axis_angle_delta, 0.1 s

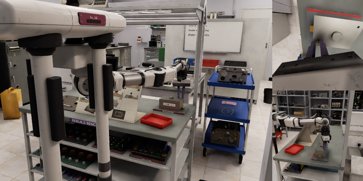R 878 -281 95, 0 -1 -100, -31 95 -1, 16. Base. Camera -589 -604 514, 89 39 -25, 41 -91 1

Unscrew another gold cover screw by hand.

rotation: 0.00 0.00 -1.00 6.0; gripper: 0.0
base: 0.0 0.0 0.0
